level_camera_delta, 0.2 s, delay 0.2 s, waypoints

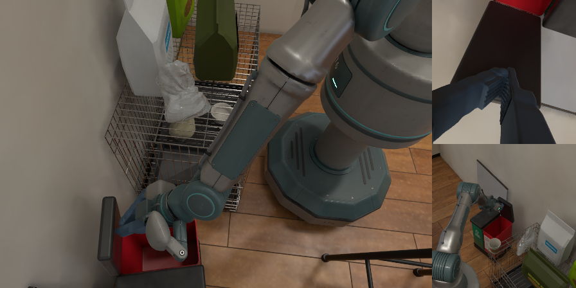R -181 625 161, -74 67 -9, 12 0 -99, 0. Camera 1190, 3 85 52, 100 -4 0

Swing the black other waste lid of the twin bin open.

R552476516500500500500
